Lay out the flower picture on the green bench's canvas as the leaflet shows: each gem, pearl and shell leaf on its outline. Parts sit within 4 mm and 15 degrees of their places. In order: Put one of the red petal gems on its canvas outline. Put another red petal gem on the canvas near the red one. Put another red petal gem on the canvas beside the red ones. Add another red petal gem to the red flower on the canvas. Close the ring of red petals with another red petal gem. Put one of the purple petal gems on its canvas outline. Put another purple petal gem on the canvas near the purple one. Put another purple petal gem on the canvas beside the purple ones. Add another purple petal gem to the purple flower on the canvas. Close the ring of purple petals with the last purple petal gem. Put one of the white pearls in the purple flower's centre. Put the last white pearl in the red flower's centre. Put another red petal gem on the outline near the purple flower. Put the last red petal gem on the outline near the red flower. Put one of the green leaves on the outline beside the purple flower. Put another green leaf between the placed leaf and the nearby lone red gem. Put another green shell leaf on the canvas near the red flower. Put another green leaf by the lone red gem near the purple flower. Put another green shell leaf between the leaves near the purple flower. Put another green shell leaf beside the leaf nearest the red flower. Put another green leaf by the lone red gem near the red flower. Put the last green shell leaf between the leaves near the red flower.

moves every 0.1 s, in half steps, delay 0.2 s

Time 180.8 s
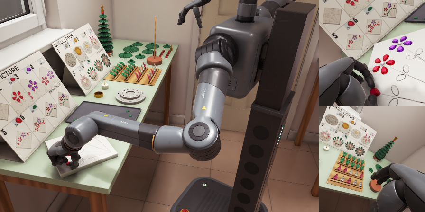C530 R541591616499600500417500556096t517487622i529606623m506607625r482607621e650544593 L422672433503600506592500461005t517471608i525442608m506455565r487458558e527612395

Lt500498499i500502499
Lt501500500i500501500
Lt500501500i500499500
Lt500502500i500498500
Lt499503500i500497500
Lt500501500i500495500m500501504r500501504
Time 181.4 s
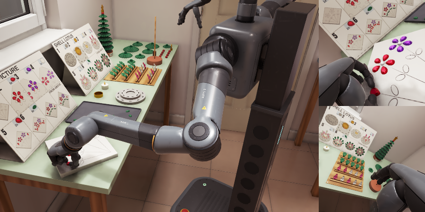C530 R541591616499600500417500556096t517487622i529606623m506607625r482607621e650544593 L422672433503600506592500461006t517471608i525442609m506455565r487458558e527612395

Lt500499500m500501507r500502506
Lm500501507r500502506
L500498500m500500505r500501505
L500494500m500500503
